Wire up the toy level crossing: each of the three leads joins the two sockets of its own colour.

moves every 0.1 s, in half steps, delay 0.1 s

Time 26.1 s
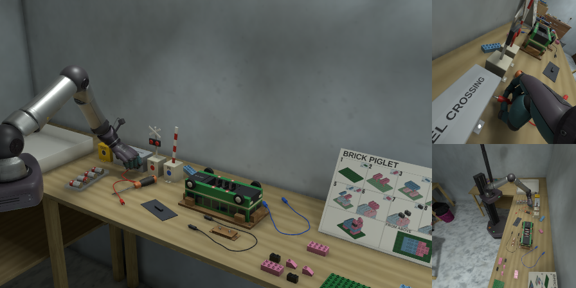C522 R412729747510596526587504451001t516535606i518557608m506545562r490543556l478542550e376614684

R496496498
R493496491
R486496483504502498500
R482496476506506497500
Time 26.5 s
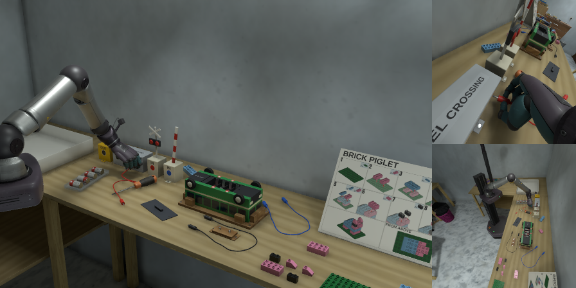C522 R412728747510596527587504452001t517535606i518556608m506545562r490543556l478542550e376613684

R477496472513512491500t503520488i505480486r500501499
R478496476517514490500t502516491i504484489m500501499r500501498l500500499
R480496482517514490500t501511494i502488492e477492506
R485496487513510491500r499500500
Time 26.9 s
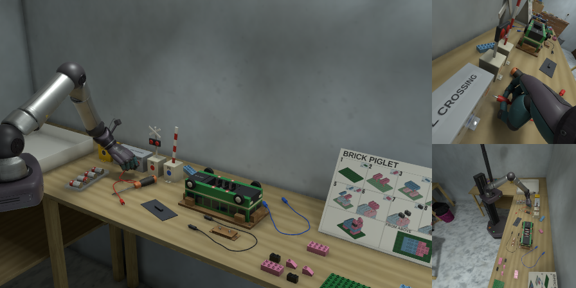C522 R409728743516593532585504447002t517535606i519557608m506546562r490544555l478542550e372610685

Ri500488493m500499500l500500501
hold
Rt504512494i494491495m500499501l501500501
hold
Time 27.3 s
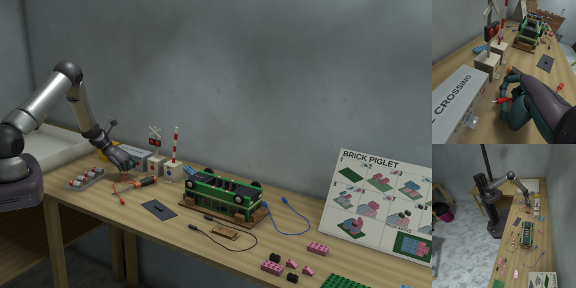C522 R408728742520591536583503444000t514535606i526554607m506545562r489544555l477542550e371610685

hold
Rt504512494i503488493
hold
R500500498500502500500
